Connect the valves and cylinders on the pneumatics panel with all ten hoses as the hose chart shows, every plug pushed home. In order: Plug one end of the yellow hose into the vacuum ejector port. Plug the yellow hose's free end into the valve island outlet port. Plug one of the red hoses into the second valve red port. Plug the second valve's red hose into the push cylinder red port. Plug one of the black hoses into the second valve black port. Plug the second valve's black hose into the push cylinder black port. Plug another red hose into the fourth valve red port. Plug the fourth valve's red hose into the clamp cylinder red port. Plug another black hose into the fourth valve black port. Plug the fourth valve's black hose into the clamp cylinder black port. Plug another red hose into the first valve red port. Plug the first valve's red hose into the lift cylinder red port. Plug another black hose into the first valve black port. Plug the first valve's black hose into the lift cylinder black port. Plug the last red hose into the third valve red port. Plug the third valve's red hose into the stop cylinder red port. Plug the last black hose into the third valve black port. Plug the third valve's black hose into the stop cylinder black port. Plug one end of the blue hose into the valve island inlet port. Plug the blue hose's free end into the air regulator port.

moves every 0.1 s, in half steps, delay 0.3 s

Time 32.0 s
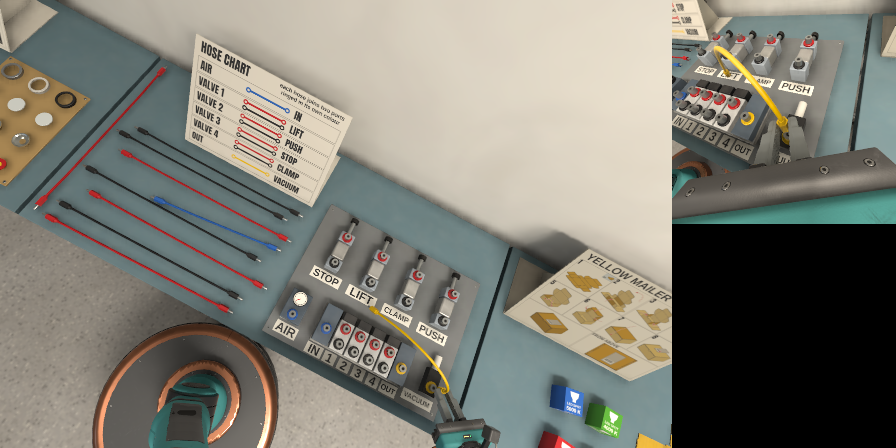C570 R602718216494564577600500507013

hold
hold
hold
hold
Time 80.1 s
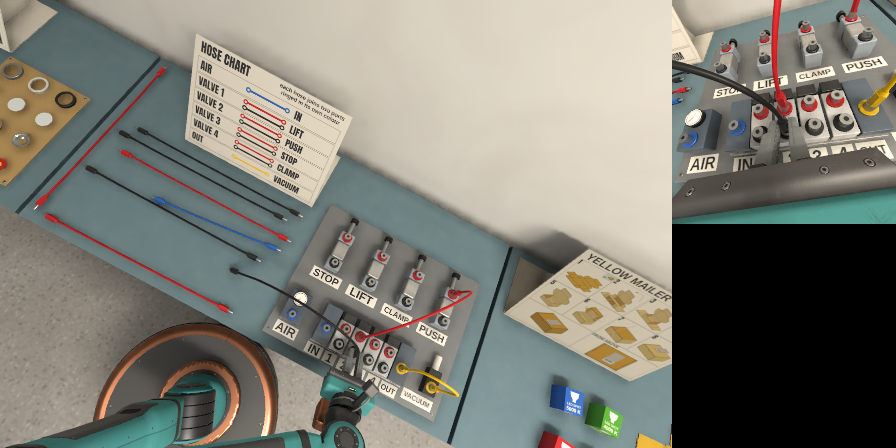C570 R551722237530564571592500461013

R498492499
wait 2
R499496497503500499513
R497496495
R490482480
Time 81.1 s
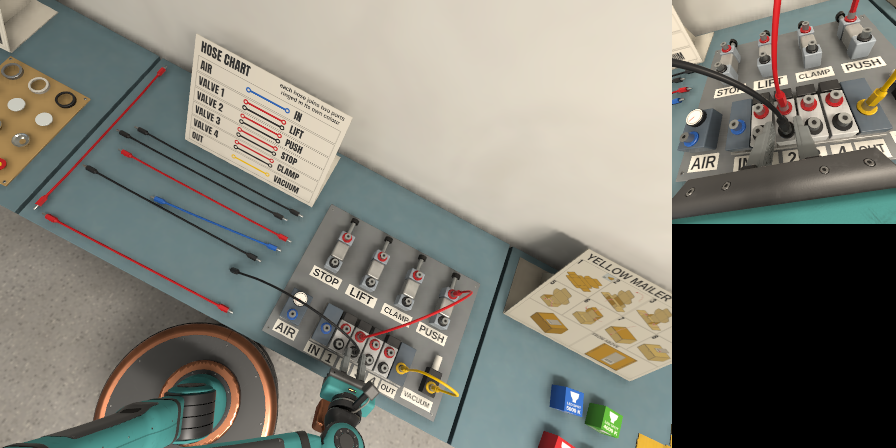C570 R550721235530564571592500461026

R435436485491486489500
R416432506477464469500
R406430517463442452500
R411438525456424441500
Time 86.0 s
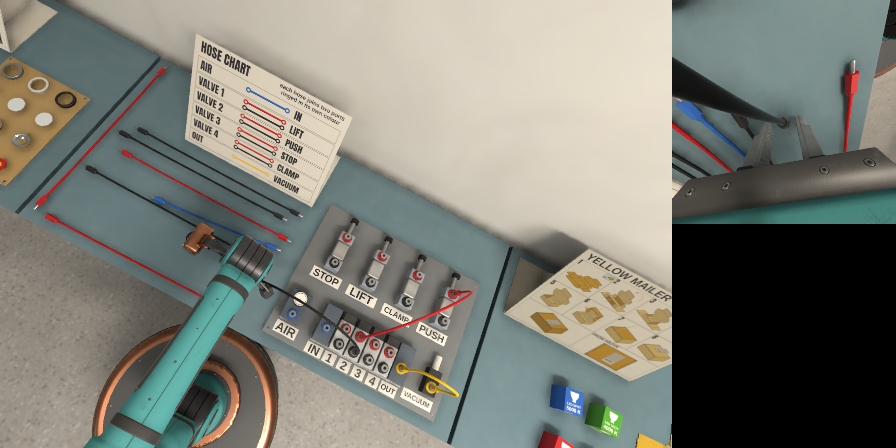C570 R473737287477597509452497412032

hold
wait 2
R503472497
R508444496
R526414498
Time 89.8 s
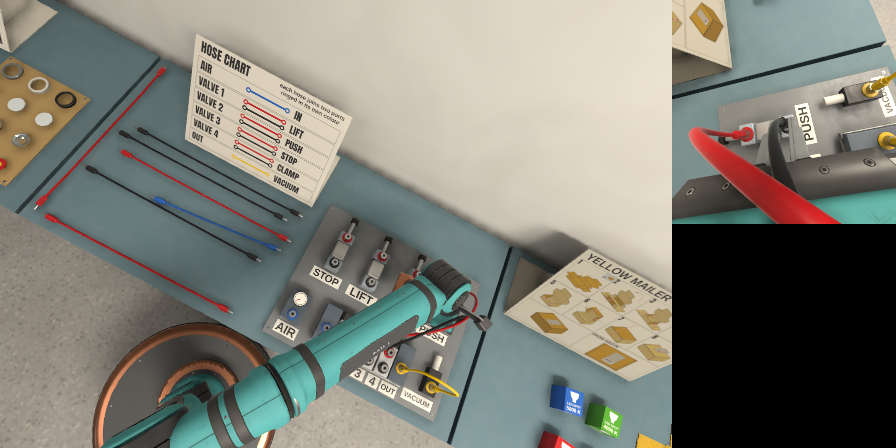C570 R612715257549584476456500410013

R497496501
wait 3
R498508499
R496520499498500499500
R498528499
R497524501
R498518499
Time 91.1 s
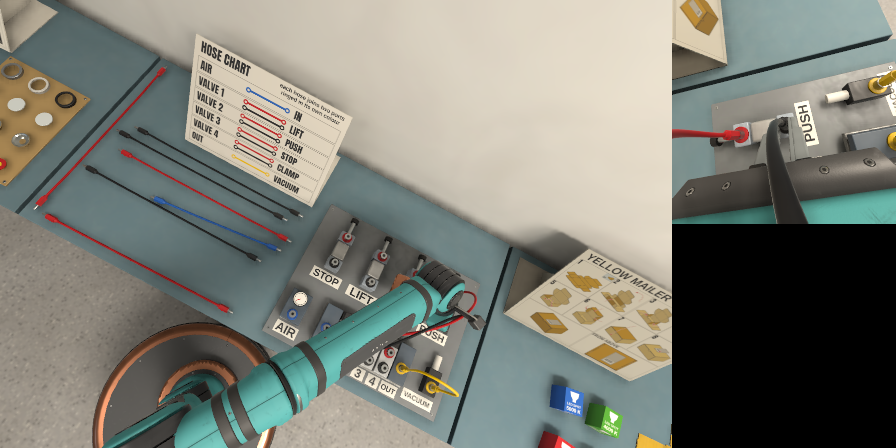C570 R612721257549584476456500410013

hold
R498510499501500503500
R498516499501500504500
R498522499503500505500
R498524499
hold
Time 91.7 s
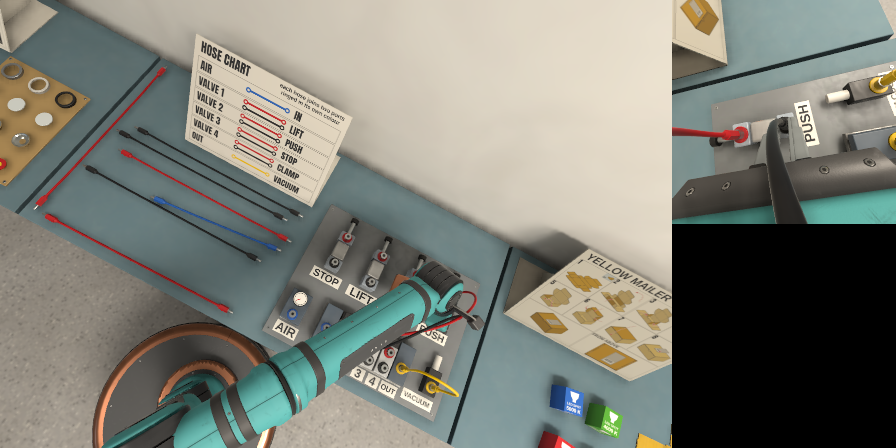C570 R612721257550583476456500410013

R498520499501500504500
hold
hold
R498502499499500502500
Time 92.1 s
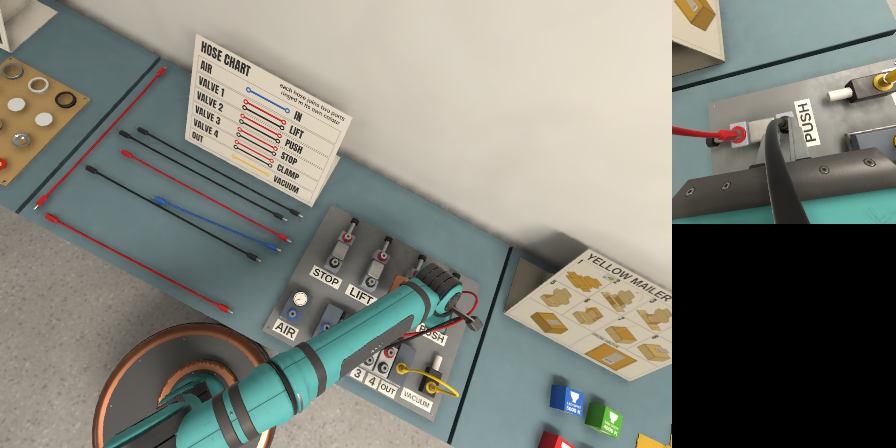C570 R612723257549584477456501410013

R498494499
R496492499500500500500
hold
hold
hold
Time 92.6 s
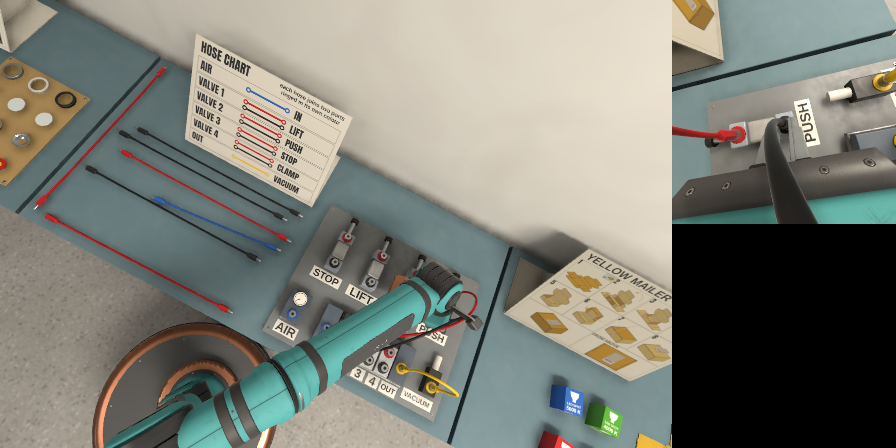C570 R612723257548584476456500410013

R496496501498500499514
R493494502
R479480512
R461464523
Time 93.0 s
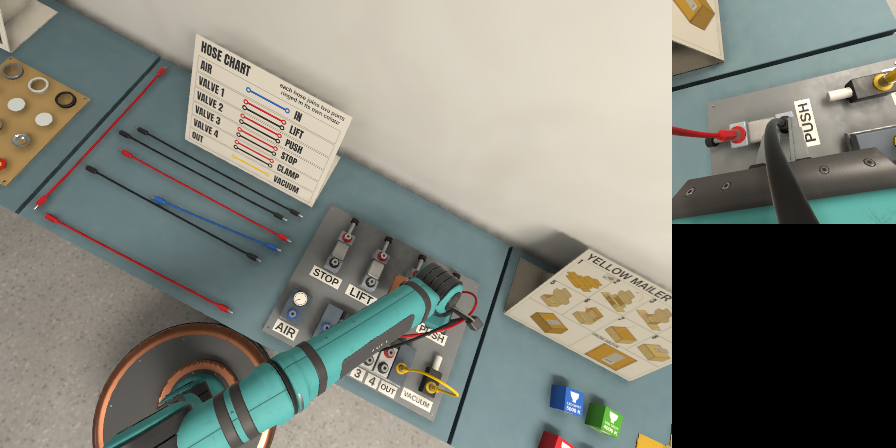C570 R612723257549584476456500410015

R431452544
R405456563
R388466577
R381476579
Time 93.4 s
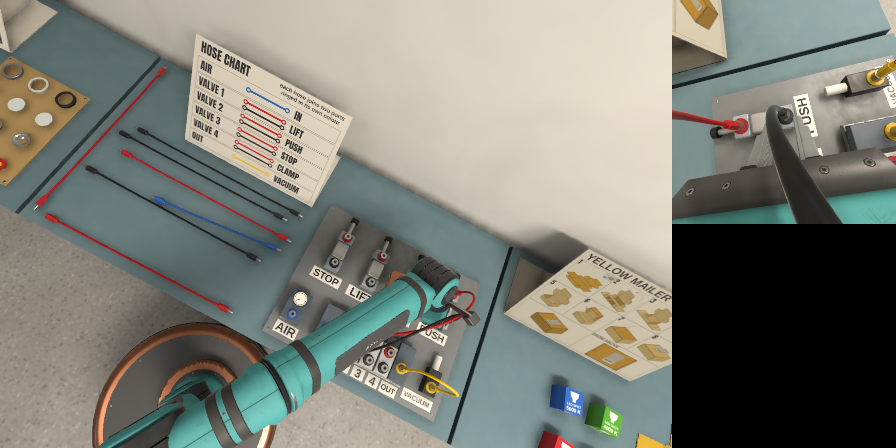C570 R607719260549584476456500410027

R374476568504504499500
R370472556508512496500
R364466535518528491500
R363460520528546486500
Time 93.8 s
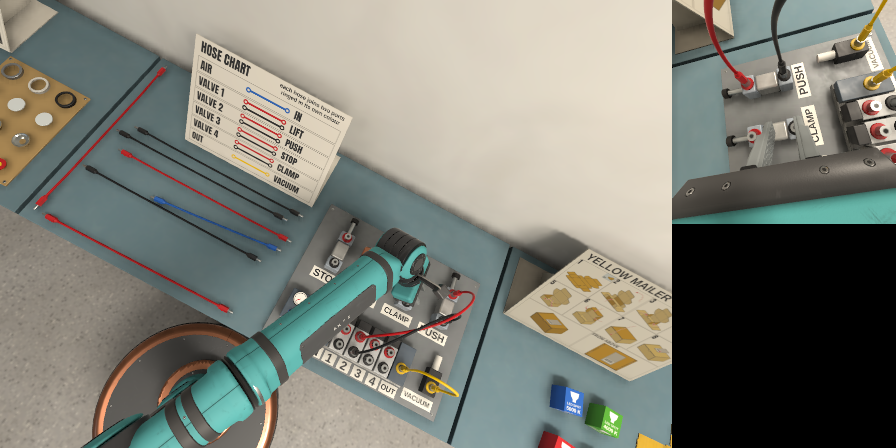C570 R584713275549583476455500410027

R364456503540566480500
R369454495549582474500
R373456488554590471500
R378456487554590470500
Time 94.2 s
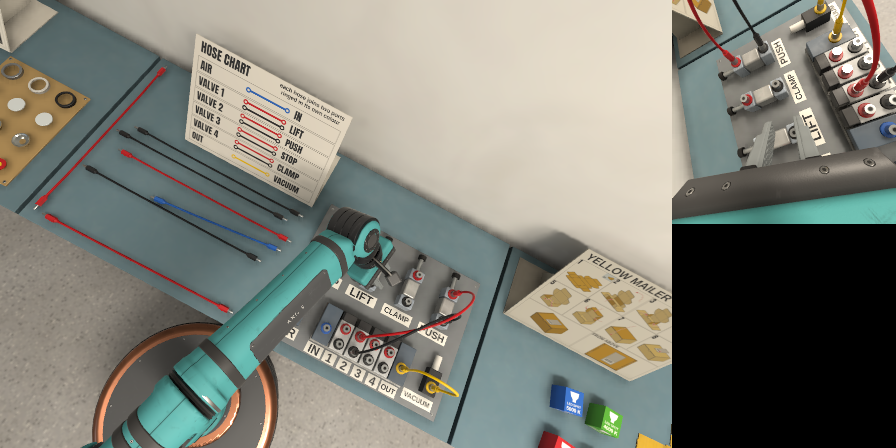C570 R559706280551583476435518426027

R379454485554590470500
R379454485555590468500
R379456485557588468503
R379458485557588468500
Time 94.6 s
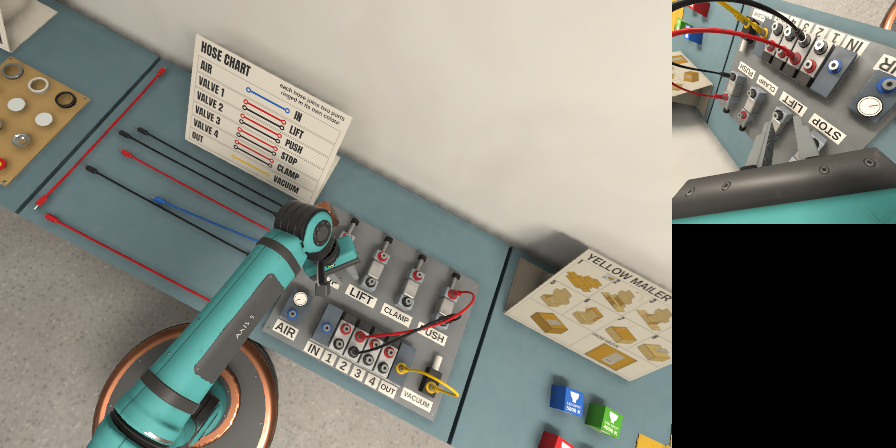C570 R539699278552582475415547475027

R380466481557586468500
R380486479556584470500
R385506477554582471500
R394532476554578471500
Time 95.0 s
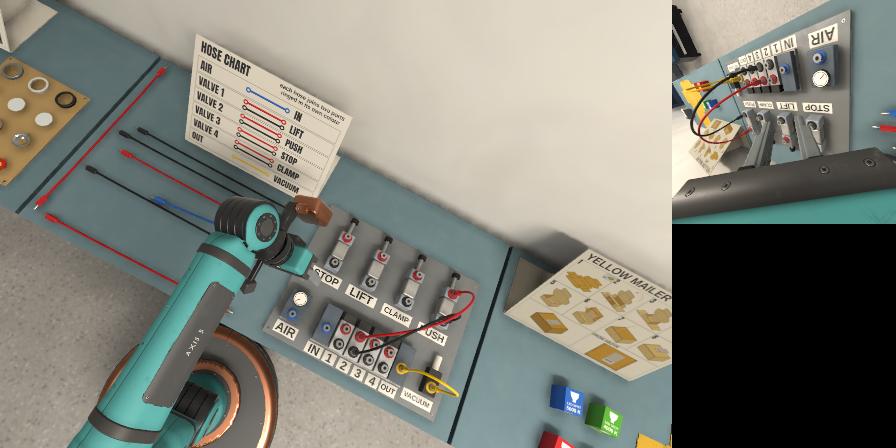C570 R517691275554580474431560541030

R407554475552576471500
R414574474552576471500
R420586475553576473500
R420594474551572475500
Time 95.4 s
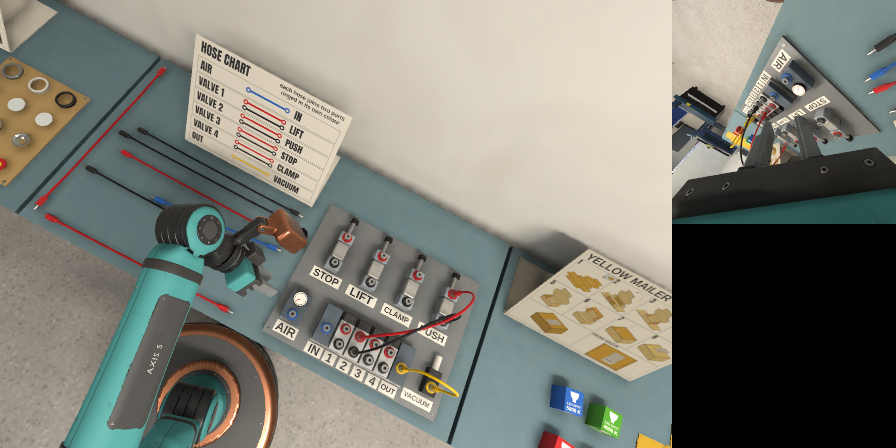C570 R494695270557578474482542589030

R418600473543560478500
R420600474533546484500
R432586477520530490500
R448564485511516497500
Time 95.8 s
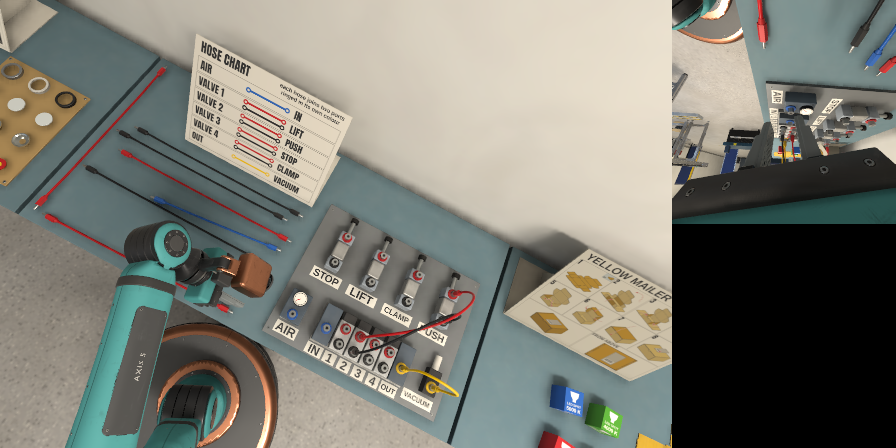C570 R481709266558577473525514596030

R471536492
R487514496501502503500
hold
hold
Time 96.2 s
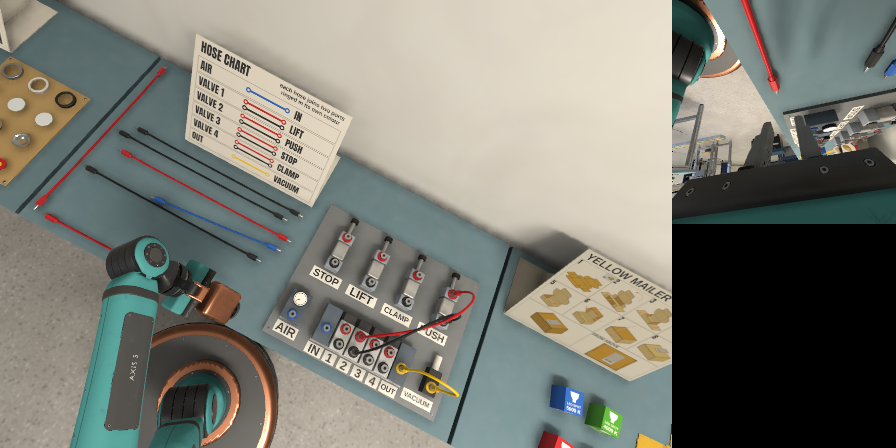C570 R470724263559576473542499591030

hold
hold
hold
R501500498
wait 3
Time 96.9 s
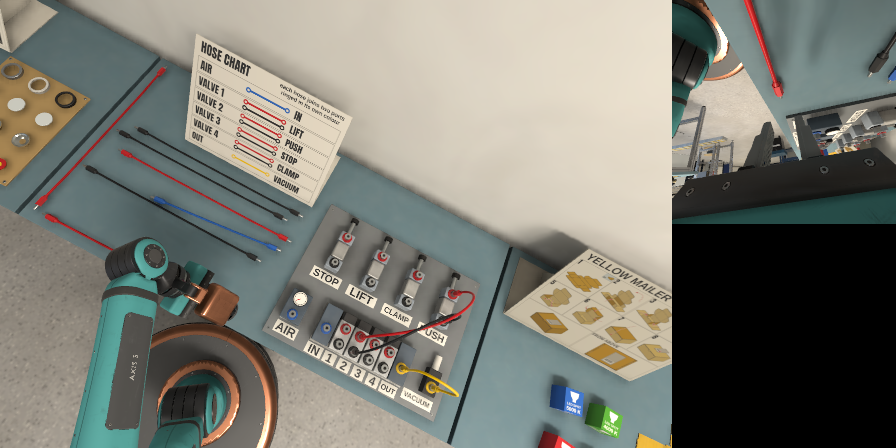C570 R469725263558577473543500590030

R496522499
R496544499
R496562499
R496560499
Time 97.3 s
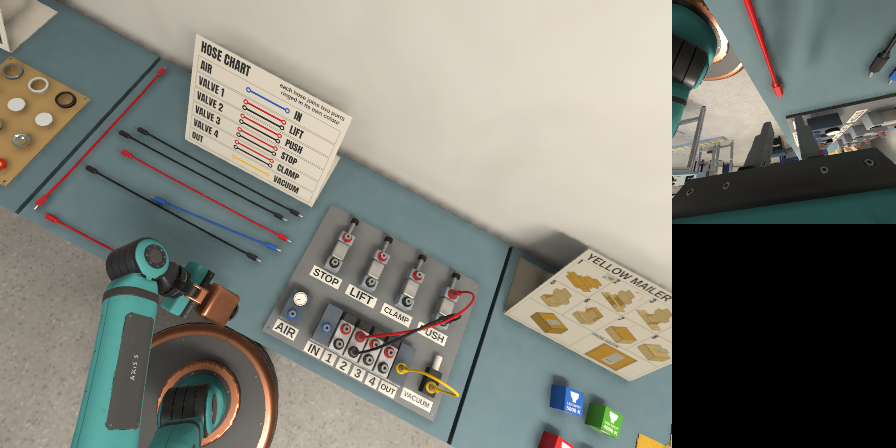C570 R469725262558577473543500590030

R496552499
R498536499
R498520499
hold
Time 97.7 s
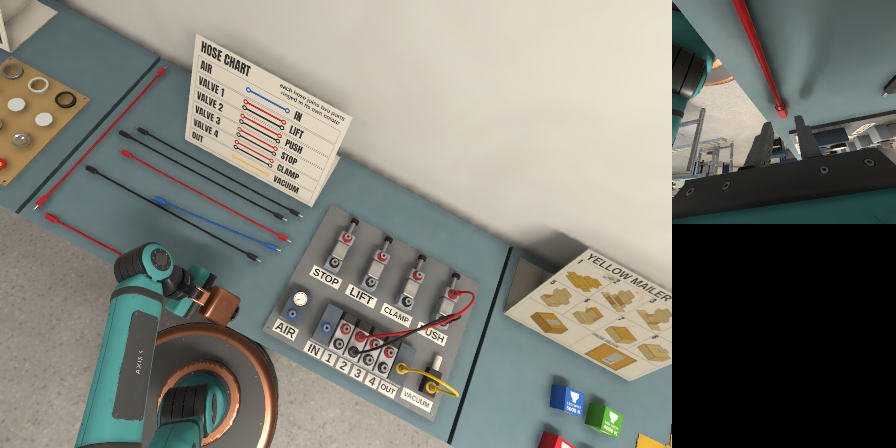C570 R469736262558577473543500590030

hold
R498498499500500500470
hold
hold
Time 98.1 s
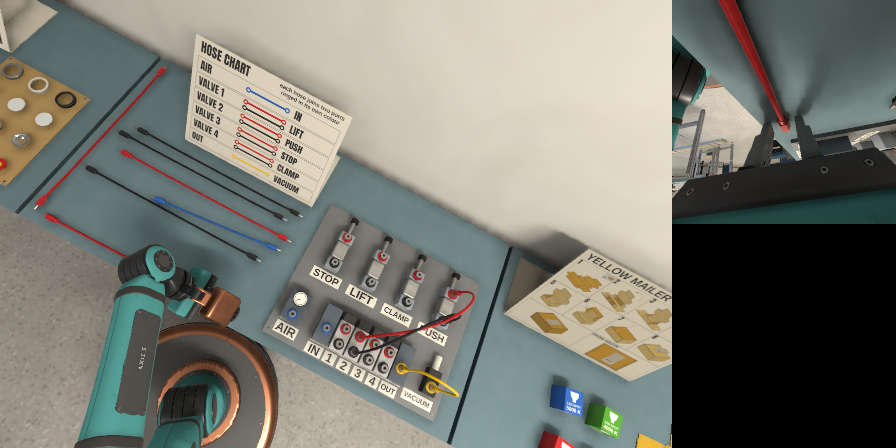C570 R469740262558577473543500590030

hold
R501498498
hold
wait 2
R501472496
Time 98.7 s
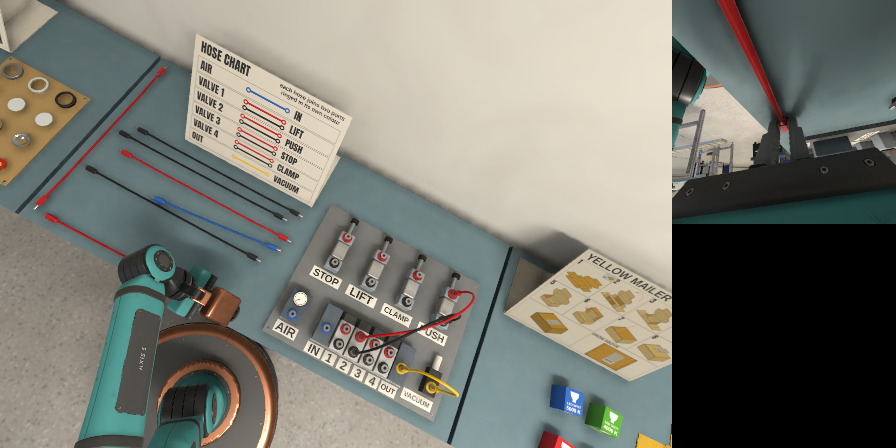C570 R469740263558577473543500590013

R510446495503502499500
R532420485513506498500
R556414478525512496500
R571422471544520494500
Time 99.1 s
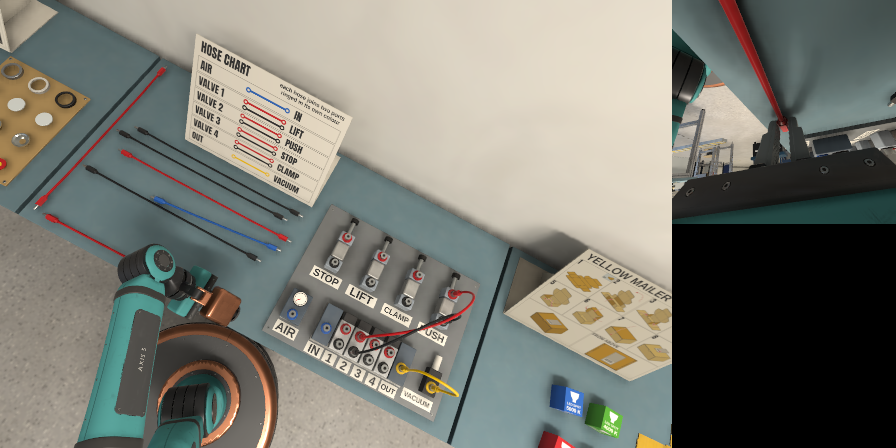C570 R469737262558577473543500590013

R575440472561528493500
R572456473569532495500
R569462476570532498500
R562468478565530502500
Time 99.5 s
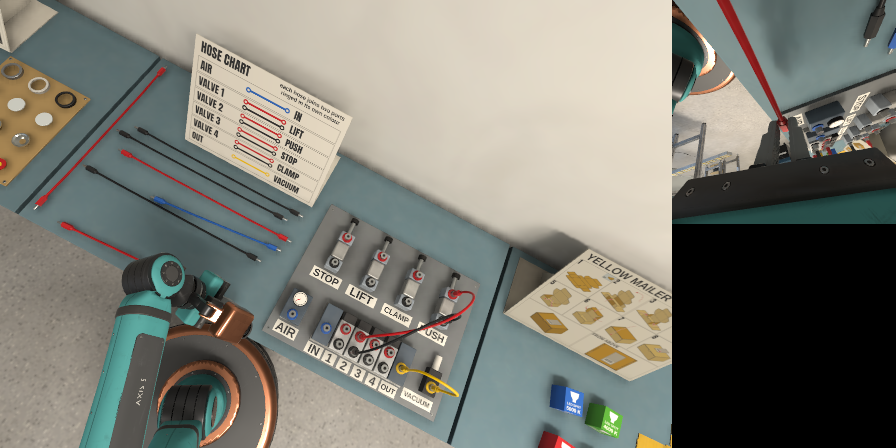C570 R481722258557581485553478582013

R556470478558528504500
R551474481553526507500
R546476482546524509500
R543478485543522510500
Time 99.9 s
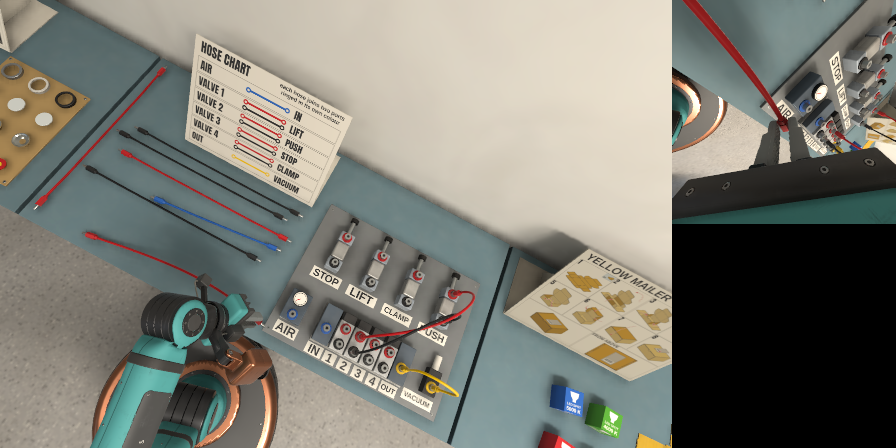C570 R492717254554584506566452558013

R541478484539522511500
R541480484539520511500
R539480483536520512500
R539482483535518514500
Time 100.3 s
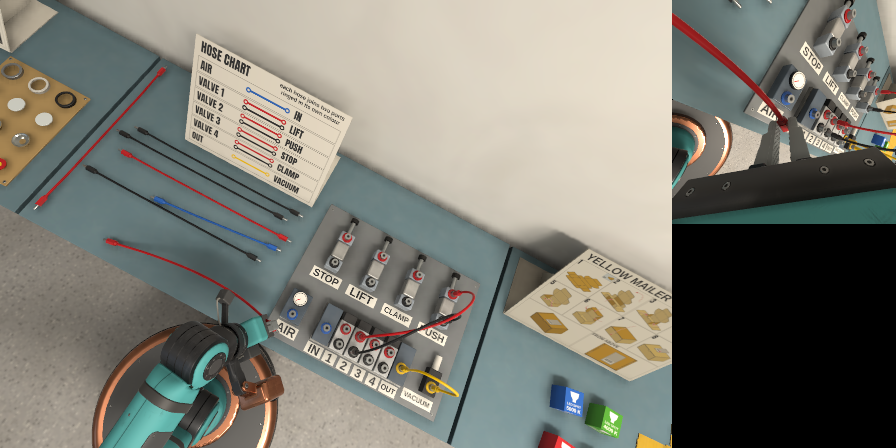C570 R501713251551583523577444531013

R539482483533518515500
R539484483533518515500
R539484483532518517500
R540486482532516519500
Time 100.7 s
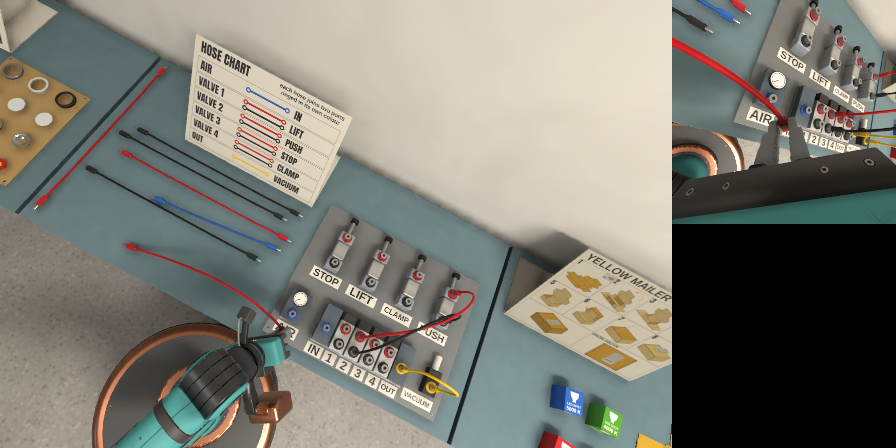C570 R509709248547580538585448506013

R540484480532516519500
R543486478531516521500
R544488477532518523500
R548490476534516526500
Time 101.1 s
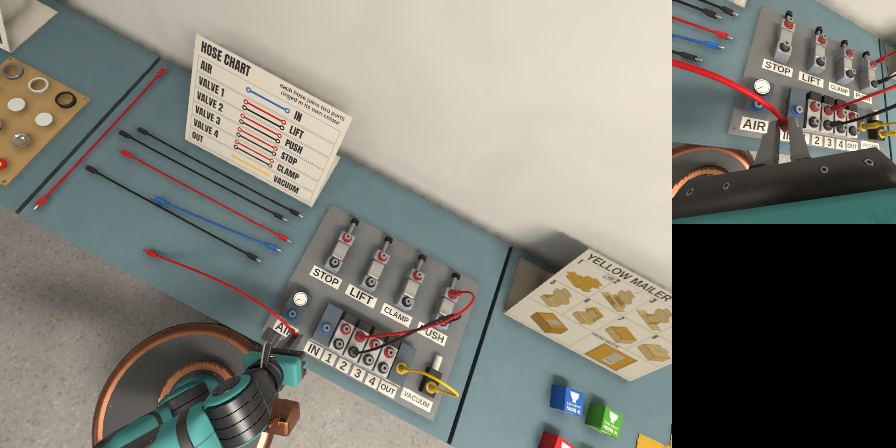C570 R515706245542577548590457489013

R551488473534516526500
R564490464533516528500
R575494458532514530500
R587498449527512526500
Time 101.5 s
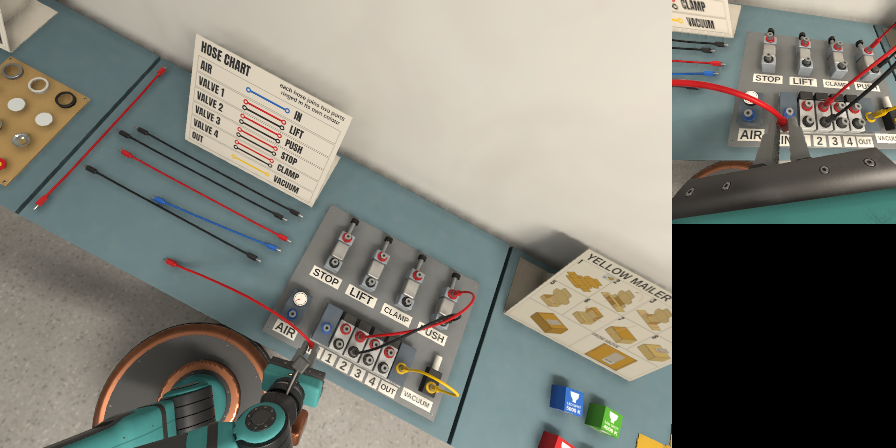C570 R525704240536570561593478470013

R603504437518506516500
R614508430
R617512427
R610512435
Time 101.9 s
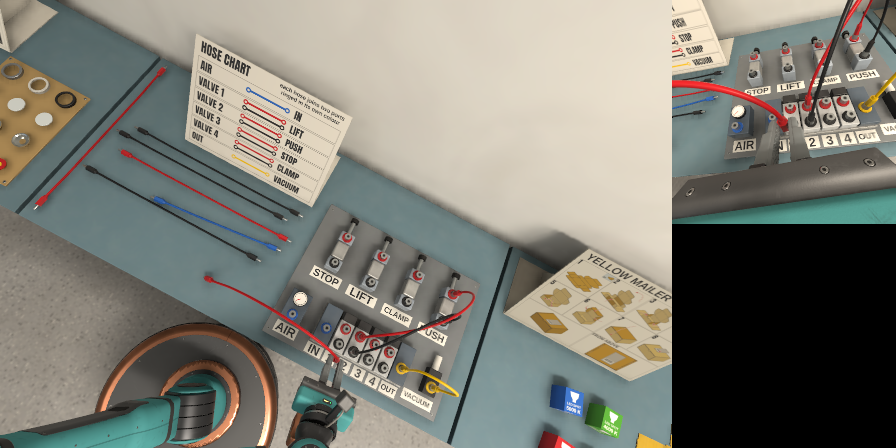C570 R538703233531565570592498461013

R593510455
R577510490
R558508534
R547510568
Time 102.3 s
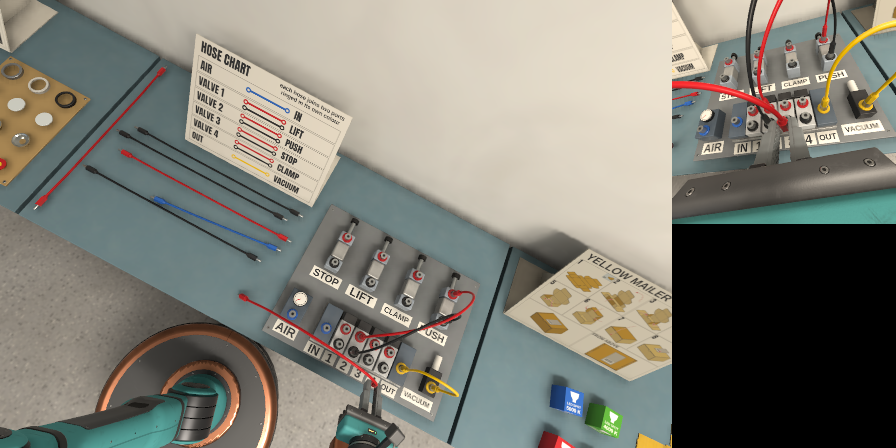C570 R561706219529564571592501462013

R539518587
R532526582
R519534557
R507534530
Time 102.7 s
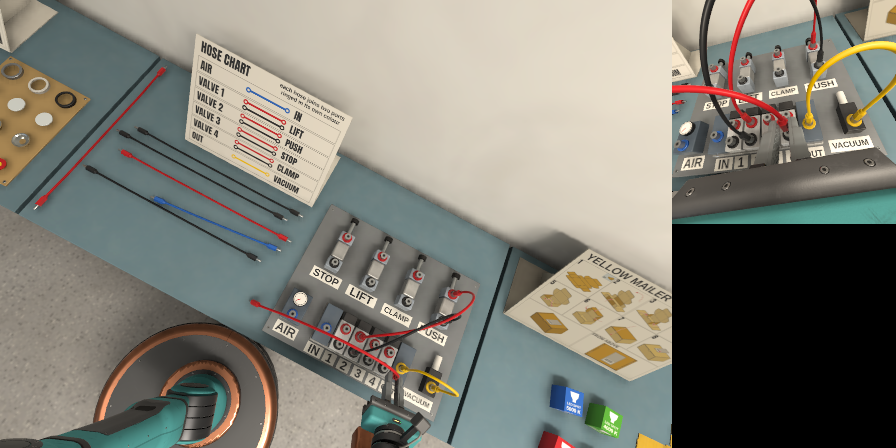C570 R571708227529564571592500461013

R501522511
hold
hold
hold
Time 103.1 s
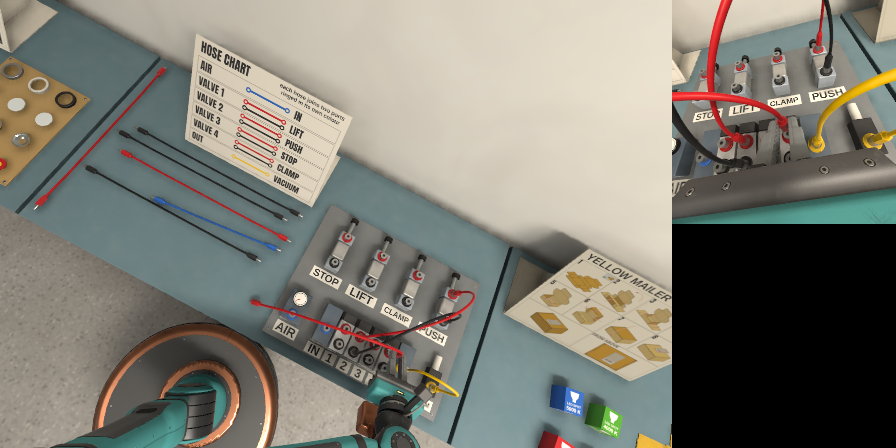C570 R575714237530564571592500461013

hold
hold
hold
R496496501
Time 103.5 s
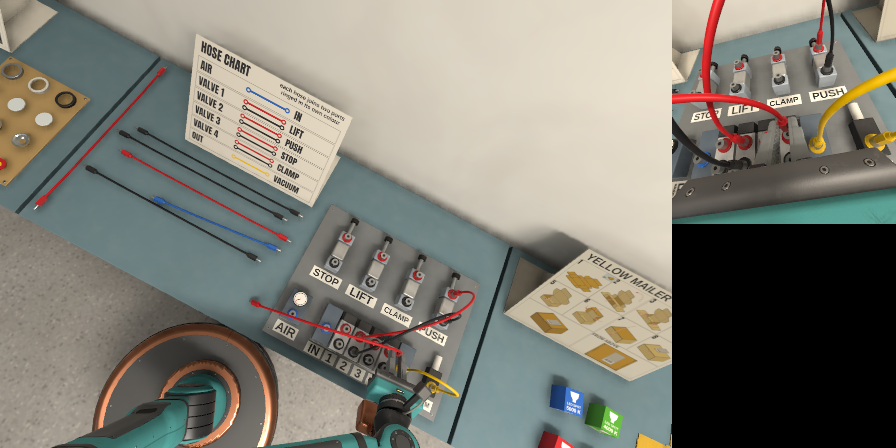C570 R575715237530564571592500461013

hold
hold
hold
hold
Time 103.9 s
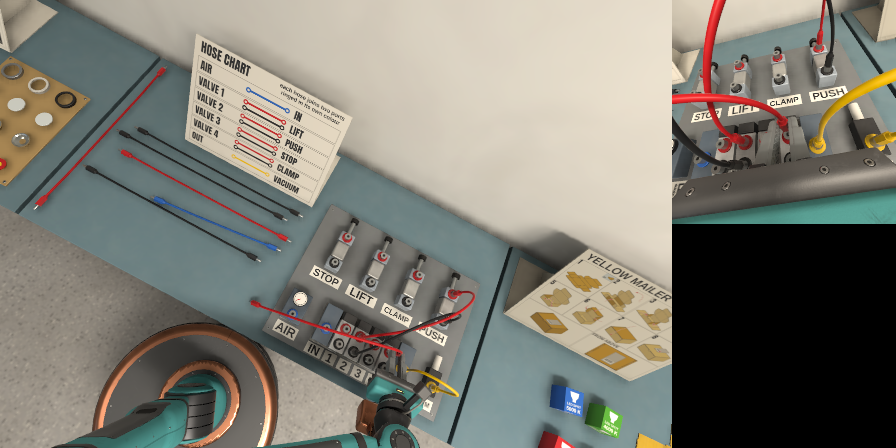C570 R574715237530564571592500461013

R499510497
R497522497503502499500
R496528499
R496524499
R498518499
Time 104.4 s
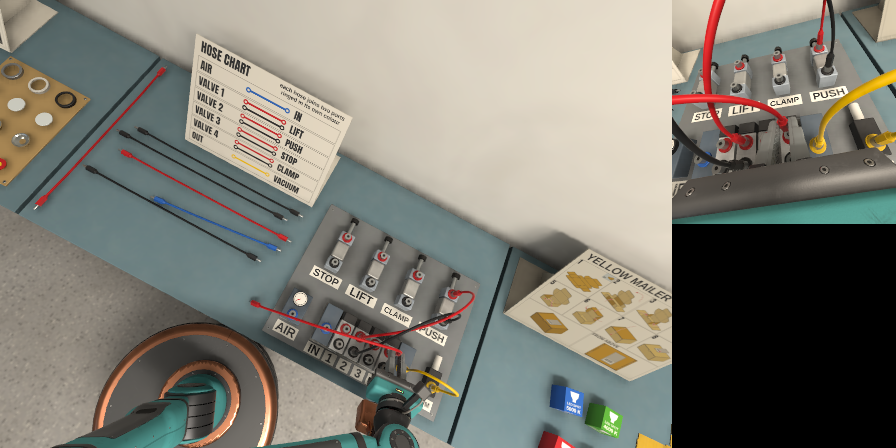C570 R574715237530564571592500461013

R498512499
R497508501
hold
hold
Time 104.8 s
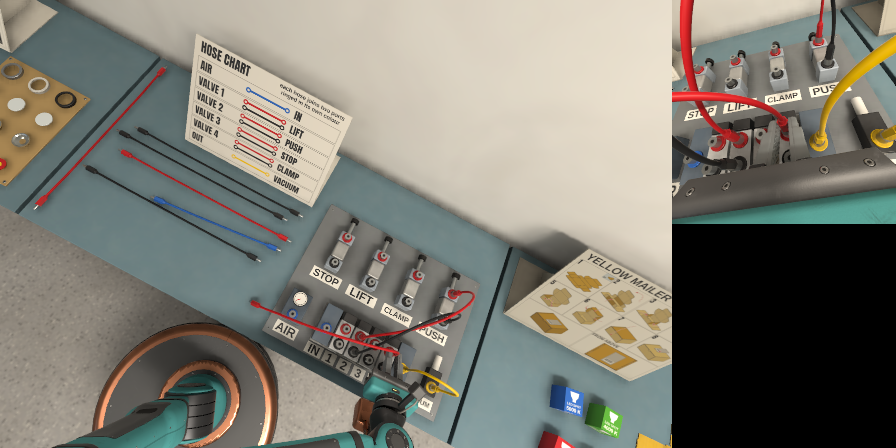C570 R574720237531563571592500460013

hold
hold
hold
R497508501497500501500
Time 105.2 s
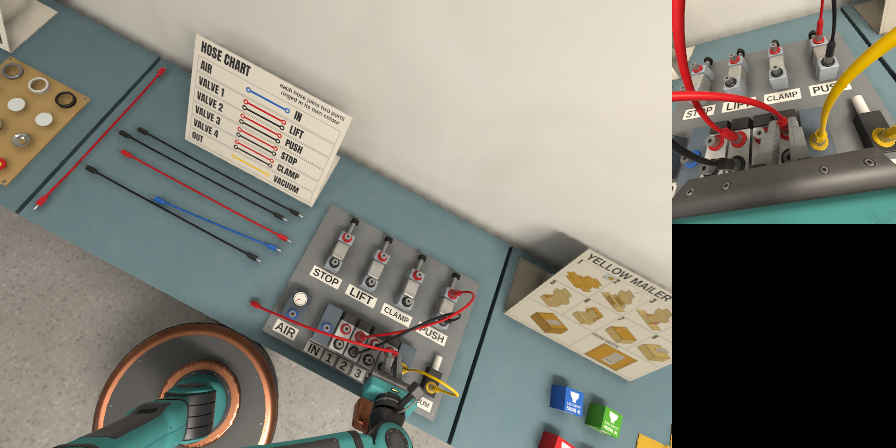C570 R574721237531563571592500460013

R497514501
R497520501495500503500
R499524502
hold
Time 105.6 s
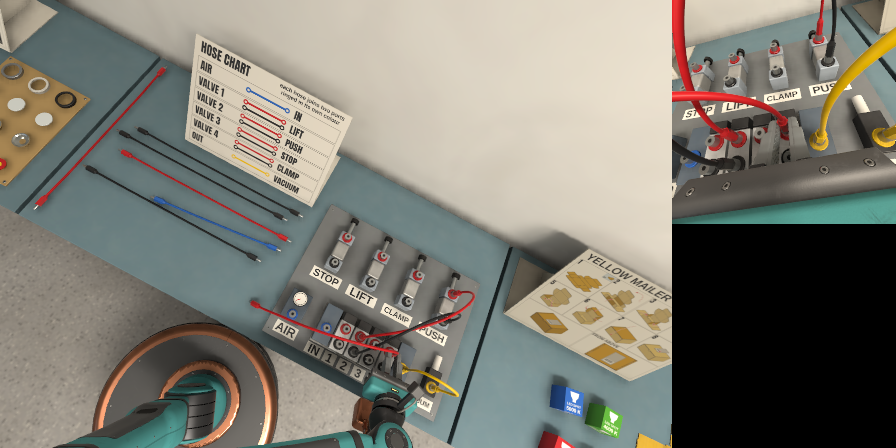C570 R574721237531563571592500460013

hold
hold
R497504501497498501500
R497496501500498500500
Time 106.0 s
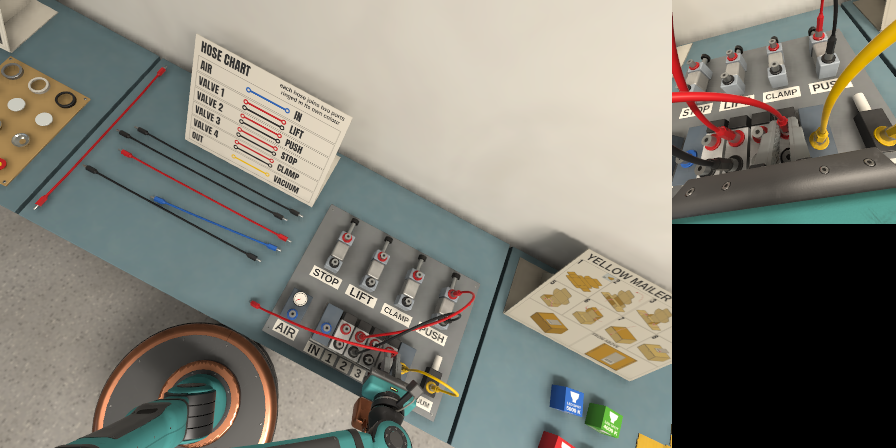C570 R574722237531564571592500460013

R497494501
hold
hold
R498496499503500499513
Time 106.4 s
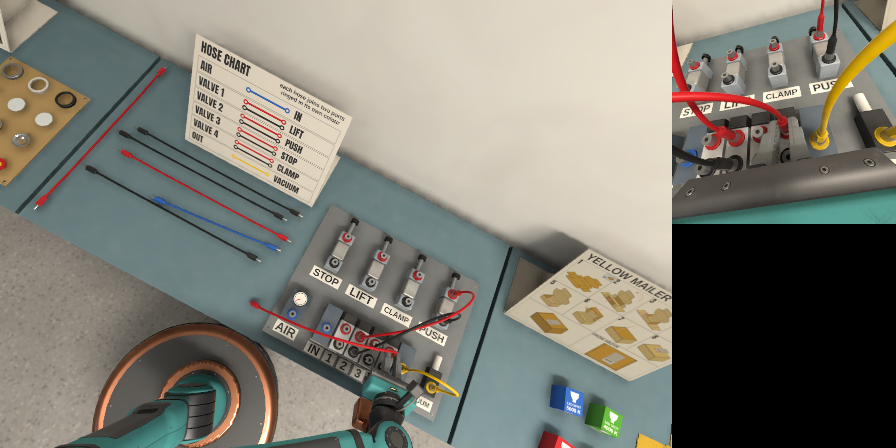C570 R574722237530564571592500461013

R497496497
R490482480
R480464460
R470440437
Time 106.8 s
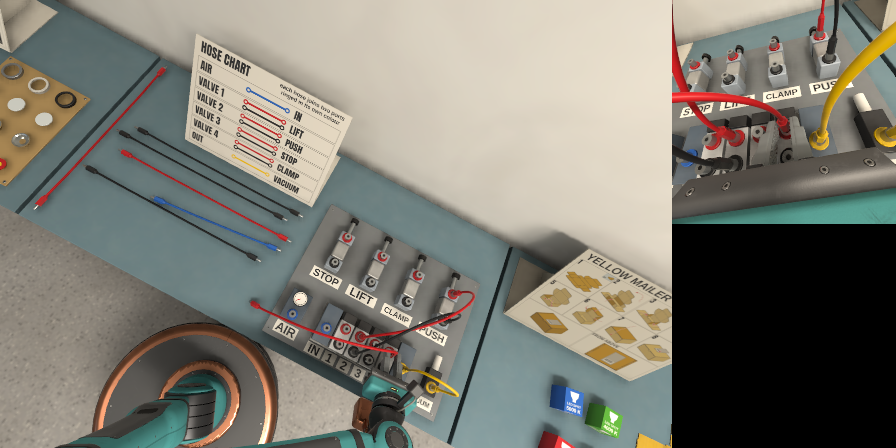C570 R574722237530563571592500461026

R461428426
R447420436498498499500
R430416456496494494500
R413414484485480480500
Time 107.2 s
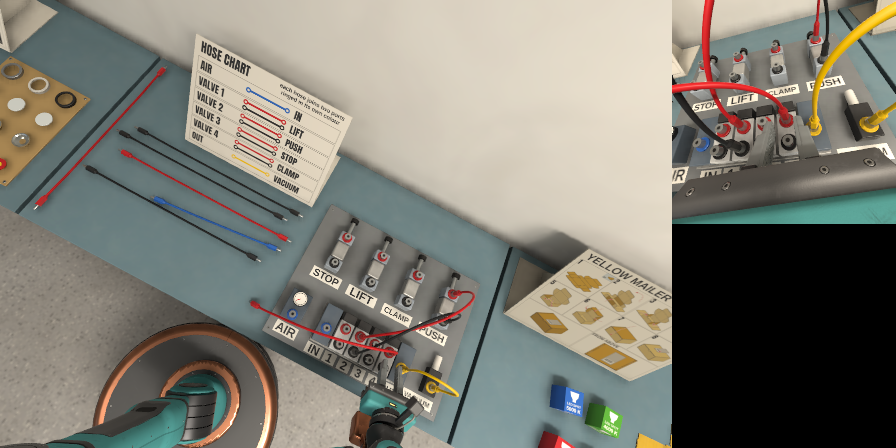C570 R571715229531563571592500461026

R399414505475464467500
R398418521464444450500
R403426527457430439500
R413434526452420436500
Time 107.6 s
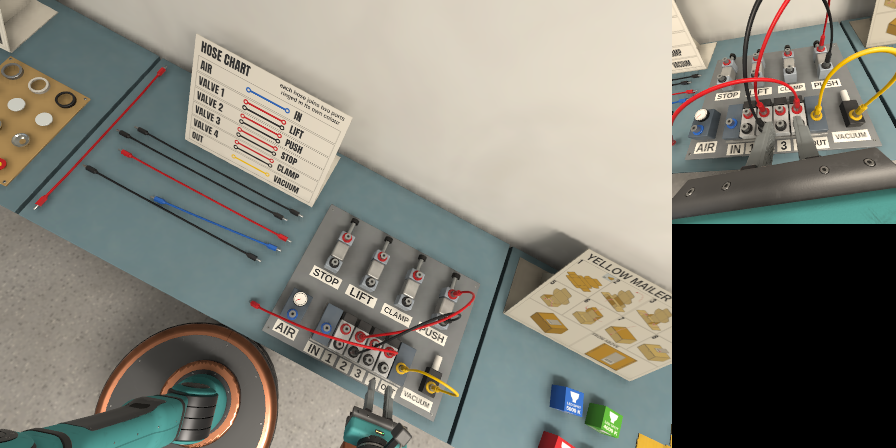C570 R555698222530565570595487472026

R418436524452416436500
R420438524455414439500
R420438524456412441503
R420440526458410444500
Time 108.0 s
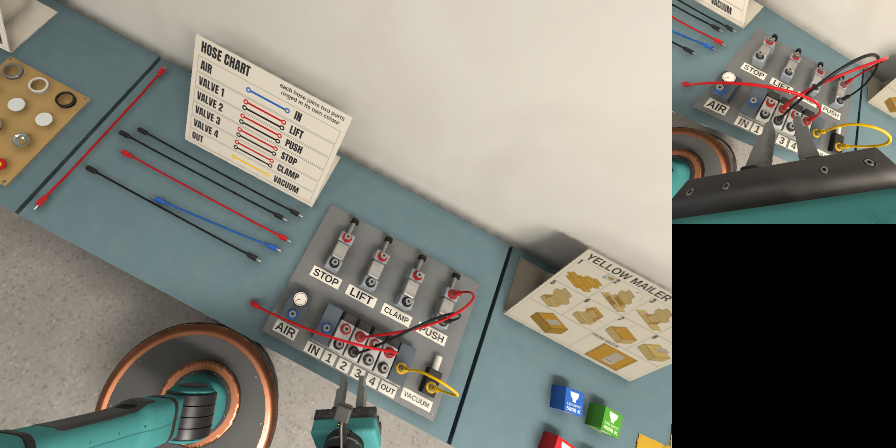C570 R540687226526573563586453518026

R422442527459408446500
R422452533462406449500
R420462539463406452500
R426480545467412460500
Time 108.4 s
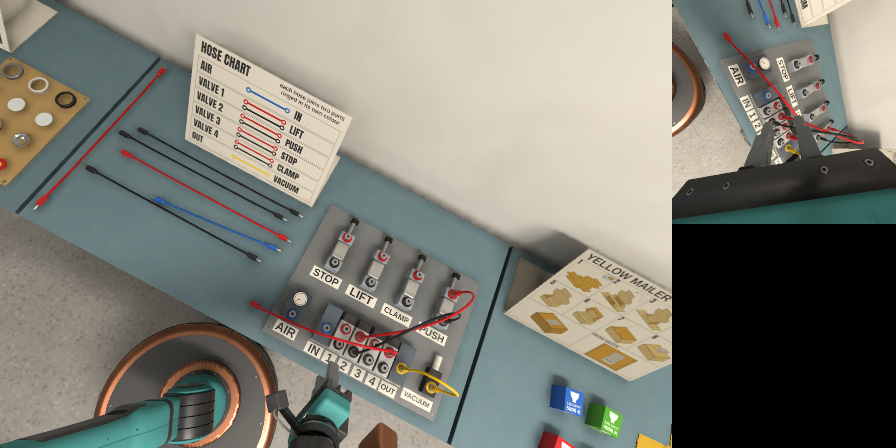C570 R526676231522581554537441572029

R436496546471418465500
R444510549474422470500
R449524553476422471500
R452532556476420471500
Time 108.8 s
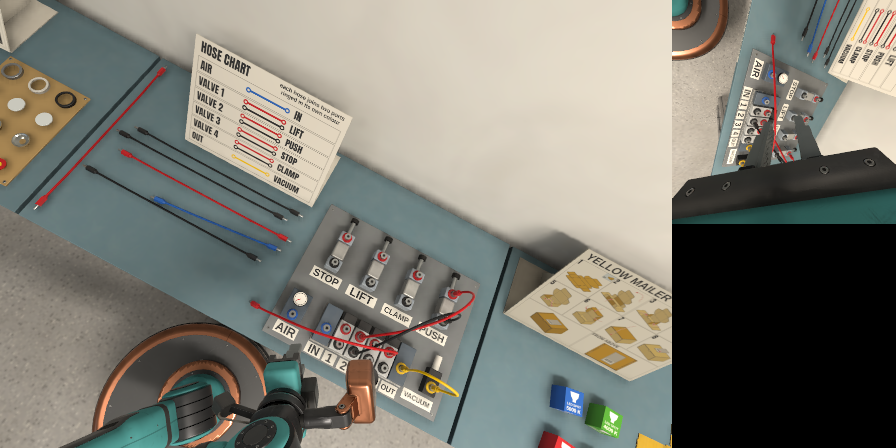C570 R510670240517588545466463586029

R455542561475414473500
R456546563473408472500
R453554565473402474500
R451562564472396476500
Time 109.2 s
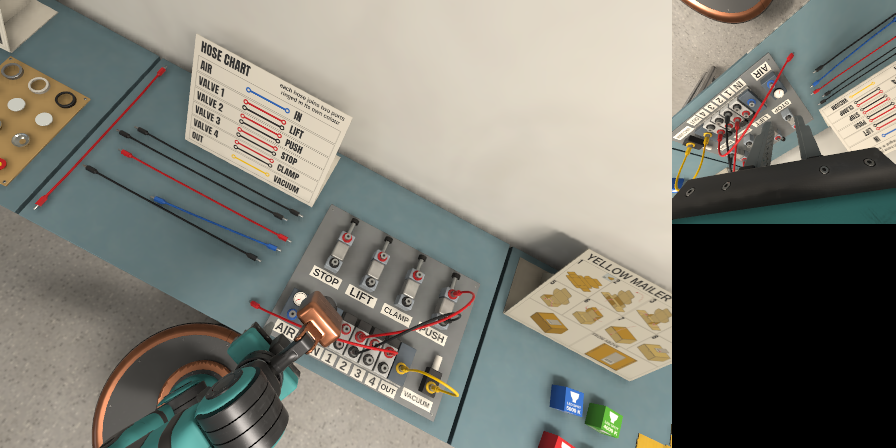C570 R500675250514592537421487560029

R451568560473392479500
R451576553475388481500
R451586545478388484500
R452598537479388487500
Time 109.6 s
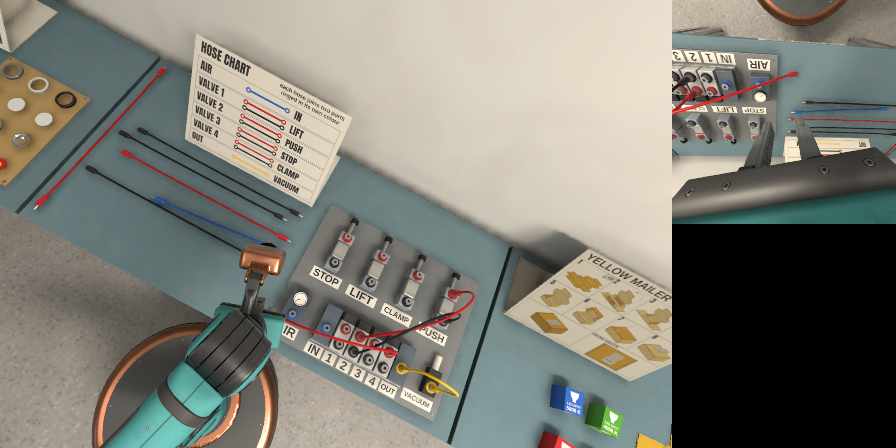C570 R492686261509596526400509499029

R455610527482398492503
R458618520485416495500
R462612513488442498500
R470590509494468500500
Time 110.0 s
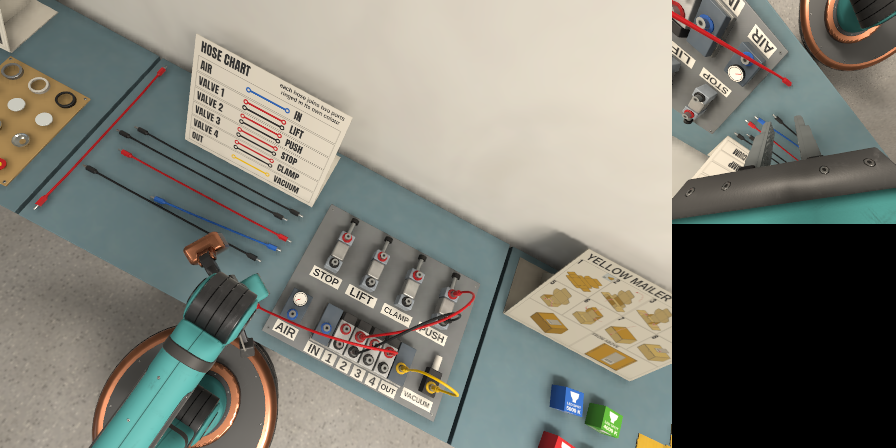C570 R484700268505598518422515439029

R479560506497486501500
hold
hold
hold
